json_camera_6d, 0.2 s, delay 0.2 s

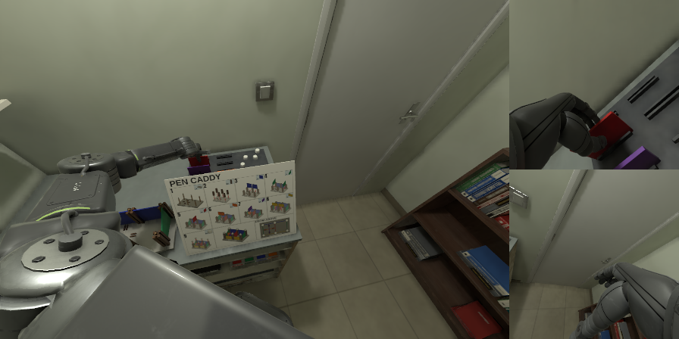R 428 -116 252, 0 66 75, 39 -69 61, 81, tips 13 -10 103, 18 89 104, 3 90 105, -11 90 102, -24 88 86. L -272 -59 844, -2 58 81, 18 80 -57, 20, tips 12 -23 104, 18 -55 105, 4 -55 105, -10 -56 102, -23 -57 92. Base. Head 23 49. Camera 676, 0 -66 -75
{"right": {"position": [0.428, -0.116, 0.252], "rotation": [-0.921, -0.293, 0.257, 0.389, -0.693, 0.607], "gripper": 0.081, "thumb": [0.013, -0.010, 0.103], "index": [0.018, 0.089, 0.104], "middle": [0.003, 0.090, 0.105], "ring": [-0.011, 0.090, 0.102], "little": [-0.024, 0.088, 0.086]}, "left": {"position": [-0.272, -0.059, 0.844], "rotation": [0.983, -0.135, 0.123, 0.181, 0.801, -0.570], "gripper": 0.020, "thumb": [0.012, -0.023, 0.104], "index": [0.018, -0.055, 0.105], "middle": [0.004, -0.055, 0.105], "ring": [-0.010, -0.056, 0.102], "little": [-0.023, -0.057, 0.092]}, "base": [0.000, 0.000, 0.000], "head": [0.400, 0.850]}

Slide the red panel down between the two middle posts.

{"right": {"position": [0.428, -0.116, 0.251], "rotation": [-0.921, -0.293, 0.256, 0.389, -0.692, 0.608], "gripper": 0.081, "thumb": [0.013, -0.010, 0.103], "index": [0.018, 0.089, 0.104], "middle": [0.003, 0.090, 0.105], "ring": [-0.011, 0.090, 0.102], "little": [-0.024, 0.088, 0.086]}, "left": {"position": [-0.271, -0.057, 0.846], "rotation": [0.983, -0.135, 0.123, 0.181, 0.802, -0.569], "gripper": 0.010, "thumb": [0.012, -0.028, 0.104], "index": [0.018, -0.049, 0.105], "middle": [0.004, -0.050, 0.105], "ring": [-0.010, -0.051, 0.102], "little": [-0.023, -0.052, 0.092]}, "base": [0.000, 0.000, 0.000], "head": [0.400, 0.850]}
